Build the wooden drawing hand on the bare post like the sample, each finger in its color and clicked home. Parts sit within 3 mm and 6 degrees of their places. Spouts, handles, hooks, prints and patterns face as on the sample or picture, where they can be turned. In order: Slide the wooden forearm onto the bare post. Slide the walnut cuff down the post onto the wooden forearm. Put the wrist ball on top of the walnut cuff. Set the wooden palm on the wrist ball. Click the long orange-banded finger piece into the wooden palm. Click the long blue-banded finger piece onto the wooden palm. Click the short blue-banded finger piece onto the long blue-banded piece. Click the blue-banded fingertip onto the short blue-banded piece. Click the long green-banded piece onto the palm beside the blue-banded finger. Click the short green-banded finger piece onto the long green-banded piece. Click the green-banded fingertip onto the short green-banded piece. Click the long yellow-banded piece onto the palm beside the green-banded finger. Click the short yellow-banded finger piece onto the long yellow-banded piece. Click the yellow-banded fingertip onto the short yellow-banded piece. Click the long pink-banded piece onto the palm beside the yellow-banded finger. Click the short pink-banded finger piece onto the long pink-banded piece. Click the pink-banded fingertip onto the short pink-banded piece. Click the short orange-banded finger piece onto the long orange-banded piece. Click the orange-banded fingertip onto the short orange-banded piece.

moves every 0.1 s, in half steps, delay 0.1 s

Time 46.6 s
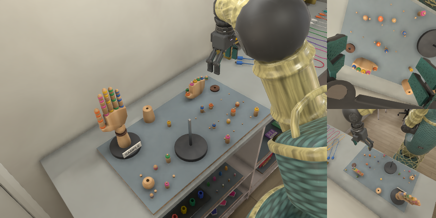C544 R542657465500600500433499426112e538559352

hold
B500500494
B500500480
R503500501 B500500463
B500500449
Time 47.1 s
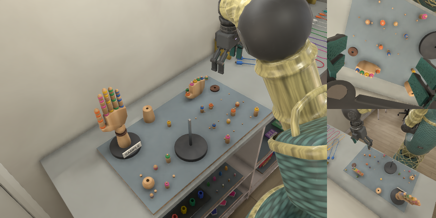C544 R553657467500600500429500430112e542559354

R504500500 B500500441
B500500441
B500500448
B500500462
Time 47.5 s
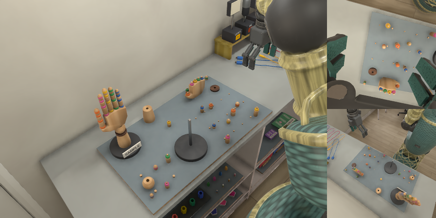C544 R584657466499600500418499443112e555559357

B500500481
R495498499
R493498500
hold
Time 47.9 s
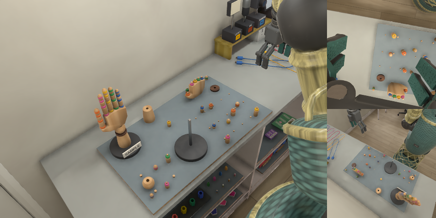C544 R590657466499600500416499446112e557559357

hold
R481498500500496500460
R455498499500492500460
R426504498502488499460e504494484
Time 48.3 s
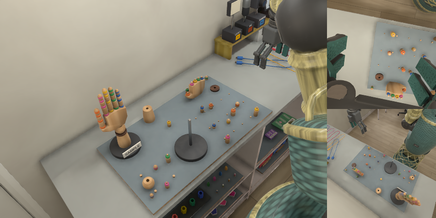C544 R585657466499600500418499443103e555559356

R407512497502484499461e501496483
R397516496500482500500e488502488
R391520498500482500500e502500496
R390520499500482500500e503500501
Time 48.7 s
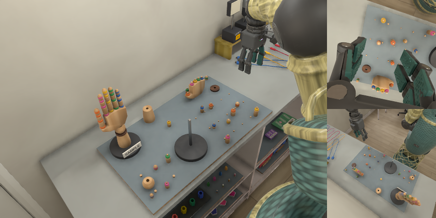C544 R563660465501600500426501433064e555559354

R394522499499482503500e489506504
R393526497499482503500e501502513
R391526498501482502500e500502516
R396524498501480502500e489508516
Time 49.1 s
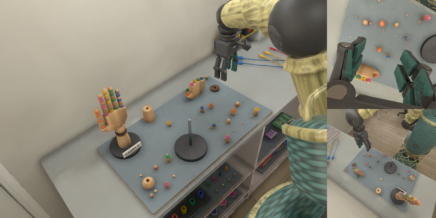C544 R540665465501600500435500424064e553560356

R393526497499480503500e498508527
R391530498499482503500e495510531
R395530500501482502500e495512538
R395530500501482502500e494514541
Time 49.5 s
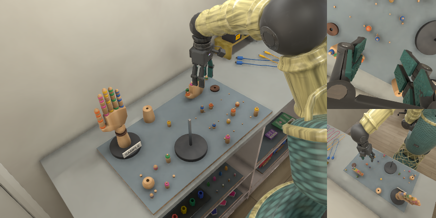C544 R517671465501600500447500415064e551563362

R396532498499482503500e484520540
R396534498498482501500e488522547
R396534498500480500500e482526548
R398536501501480502500e464532538
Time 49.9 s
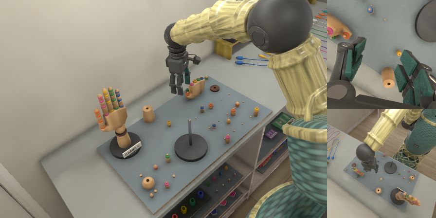C544 R494679464501600500460500409064e547568371

R397540499501482502500e468536543
R398544498501482502500e474538550
R404546500499482503500
R408550499499482503500
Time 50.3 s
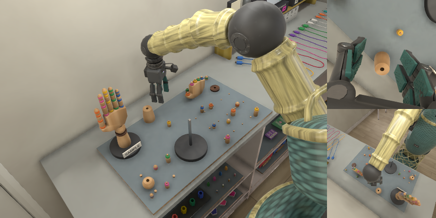C544 R472688464501600500473500404064e538577380

R419554497501484502500e463546539
R446550500501488502500e486534543
R475538501501492502500e499520533
R494518501e500508516
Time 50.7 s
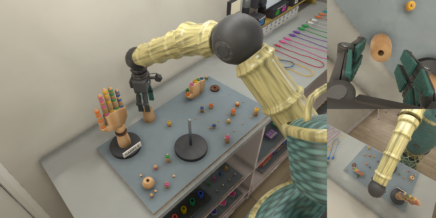C544 R459698464500600500482500402064e533585388

Re500502504
R500500500
hold
hold
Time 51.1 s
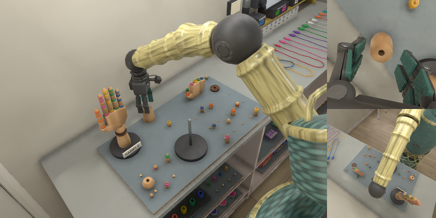C544 R459699464500600500482500402064e533585389

hold
R502498499
R503498501
hold
R500500500
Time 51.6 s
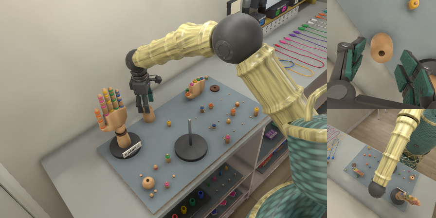C544 R459699464500600500482500402064e534585389

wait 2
R502514499
R502526499500498500500
R500530500
R500524500500500500460
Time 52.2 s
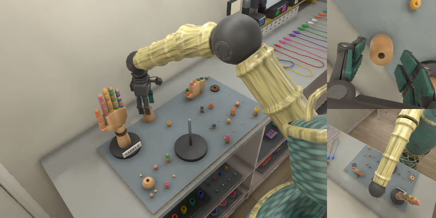C544 R460702464500600500483500401064e533586390

R502514499500500500460
R500502500500500500460
R500500500500500500460
R500500500500500500490
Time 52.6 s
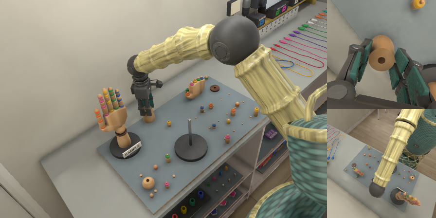C544 R460705464500600500483500401043e532587391

R500500500500500500490
R500500500500500500490
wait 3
R500474500
R501446497500498500500
